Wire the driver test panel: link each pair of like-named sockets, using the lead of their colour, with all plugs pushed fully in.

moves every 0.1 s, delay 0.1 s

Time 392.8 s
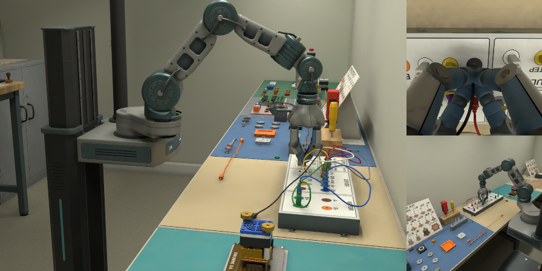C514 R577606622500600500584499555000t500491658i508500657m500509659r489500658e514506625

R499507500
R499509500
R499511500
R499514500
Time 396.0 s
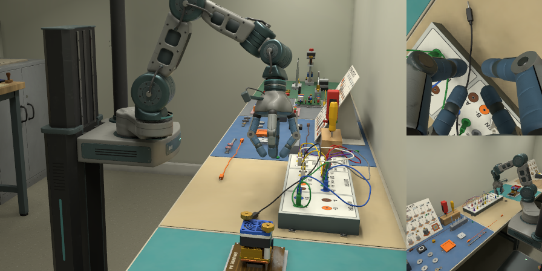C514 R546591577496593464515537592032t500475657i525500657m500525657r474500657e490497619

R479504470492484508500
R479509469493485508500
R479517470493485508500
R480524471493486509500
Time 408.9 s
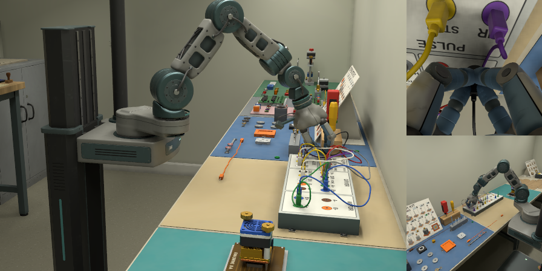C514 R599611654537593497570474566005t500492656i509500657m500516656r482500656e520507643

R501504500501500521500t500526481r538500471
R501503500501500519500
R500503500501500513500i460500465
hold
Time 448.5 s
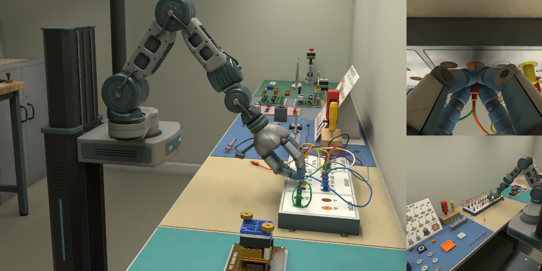C514 R567611595563576487567454558006t500493659i510500660m500518657r483500657e483504612

R503501500501500504500
R502501500501500507500t500519488i471500480m500476486r523500486
R502501501502500509500t500520487i468500478m500474484r525500485
R501501501502500510500t500522485i466500475m500471482r528500482
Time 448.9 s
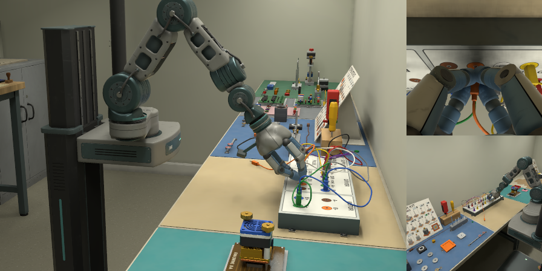C514 R568611595558581488570458558006t500493659i510500660m500518657r483500657e485503612

R500501501502500510500
R500502501
Rr527500483
hold
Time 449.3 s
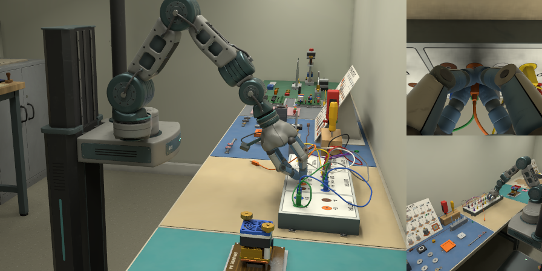C514 R568611595550586489574464557005t500494658i510500659m500518657r484500656e486503612

hold
R500503500502500509500t500525483i462500471m500467478r531500479
R501503500504500517500t500529478i456500463m500461471r537500472
R502504500504500520500i455500461m500460469r538500471
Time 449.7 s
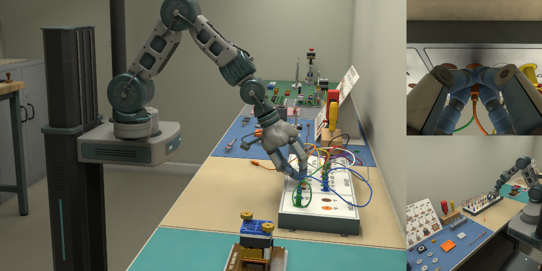C514 R568611595543590491577469556005t500494658i510500659m500518657r484500656e489504611

R500505501504500521500t500530477
R499506501504500522500t500529478
R502504500504500520500m500461470r538500471
R501503500503500513500
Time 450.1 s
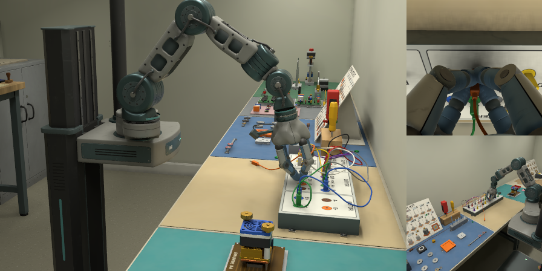C514 R568612595516599496583489555004t500495657i510500659m500517657r484500656e501508611

hold
hold
hold
hold
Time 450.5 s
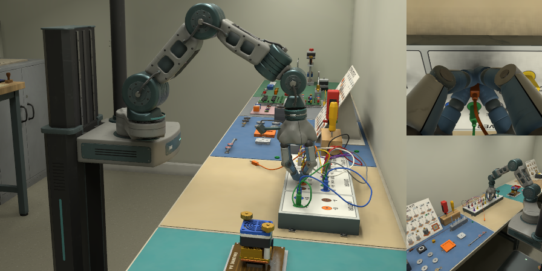C514 R568612595509600498583493555004t500495657i510500659m500517657r484500656e503509610

hold
hold
hold
hold
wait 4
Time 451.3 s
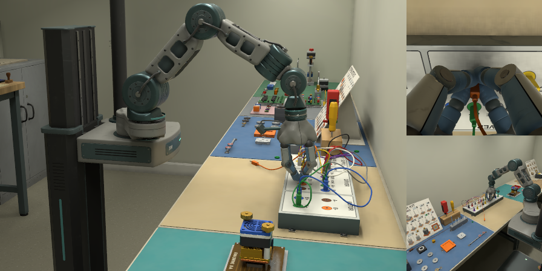C514 R568612595509600498583494555003t500496657i510500660m500518657r484500656e503509610

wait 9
Rt500527480
hold
hold
hold
hold
hold
hold
hold
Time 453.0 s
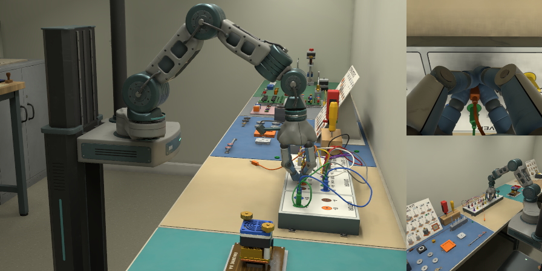C514 R568612595508600498583494555002t500497656i510500660m500518657r485500656e503509610

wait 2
Rt500522484i459500468m500466476r532500477
Rt500517489i466500476m500473483r525500484
Rt500512493i474500483m500481489r518500490
Rt500512493
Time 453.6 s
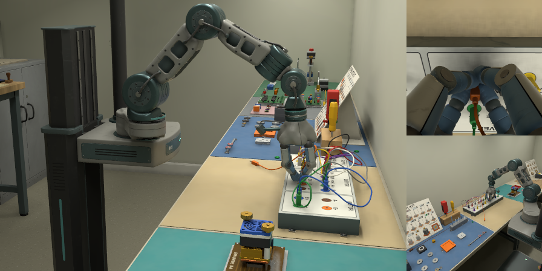C514 R568613595508600498583494555003t500497656i511500660m500518657r484500656e503509610

R501500500500500503500t500506495i481500487m500485492r513500493
R501499500501500505500t500492499i497500494m500495497r502500498
R501499500501500504500t500482501i510500497m500503500r494500501
R501499500t500482501i512500498m500505500r493500501
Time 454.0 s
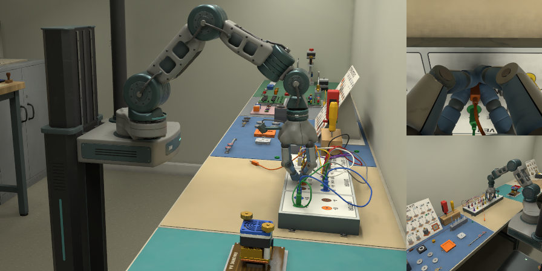C514 R568612595504600499584497555008t500493655i513500658m500520657r483500656e506510610

R501499500t500486502m500505501r493500501
R501499500r494500501
R500498500m500504500r498500500
R500497500m500503500
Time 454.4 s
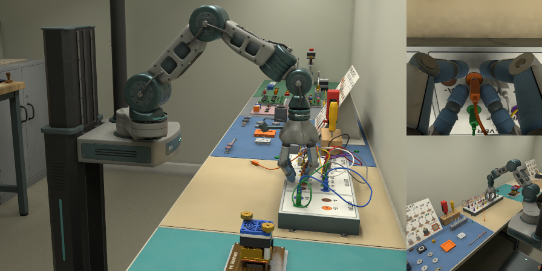C514 R568612595503600499584498555028t500477657i523500657m500523657r475500658e506510610

R500494500500500501500r501500500
R500489500500500502500m500502501r501500500
R505489499500500502500
R511492498500500502500
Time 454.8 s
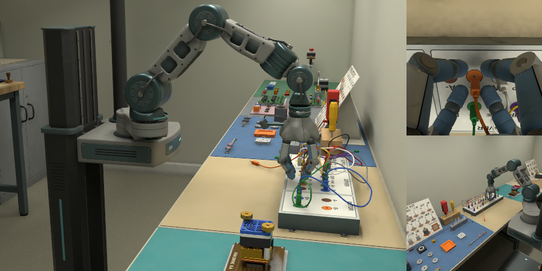C514 R568609595502600499584499555030t500476657i524500657m500525657r476500657e506509611

R510496499500500502500
Rm500499500
hold
Rt500505500i496500500m500495500r505500500
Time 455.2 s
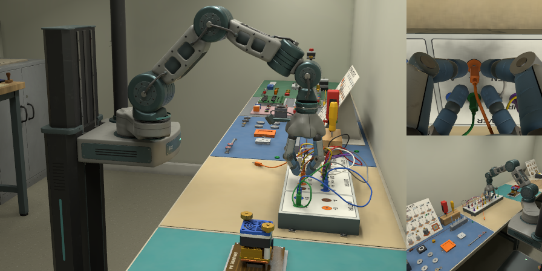C514 R571607594500600499584501555030t500476657i524500657m500525658r476500657e509510611

Rm500495500
Rt500505500i496500500m500494500r505500500
Rt500505500i496500500m500494500r505500500
Rt500505500i496500500m500494500r505500500
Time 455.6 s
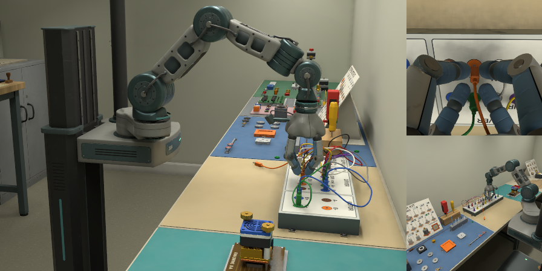C514 R571607594500600499584501555020t500481657i520500657m500520658r481500657e508510611

Rt500505500i496500500m500494500r505500500
Rt500505500i496500500m500494500r505500500
R500501500t500503500i495500500m500499499r501500500
R500501500t500500499r500500499
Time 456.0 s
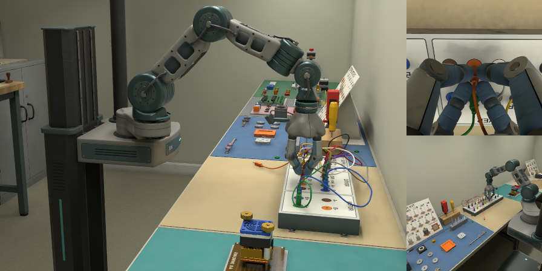C514 R571607594500600499584500555010t500486658i516500657m500516659r485500658e508510611

Ri495500500
Rt500502499i499500500m500497499r503500499
Rt500507498i493500496m500490496r510500496
Rt500507498
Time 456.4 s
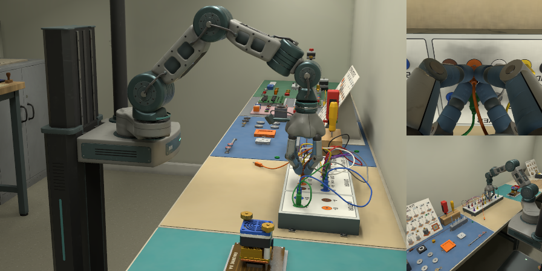C514 R571607594500600499584501555010t500486657i513500658m500516658r484500658e508510611

hold
hold
Rt500505497i494500497m500492496r508500496
R500502500t500505497i493500496m500491495
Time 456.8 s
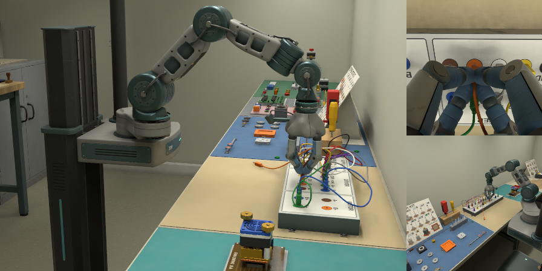C514 R571607594500600499584501555004t500490657i511500656m500513657r488500656e508510611

Rt500505497i492500496m500489495r509500495
Rt500506497i491500495m500488494r510500495
Ri490500495r512500494
R500503500t500507496i489500494m500486492r513500493
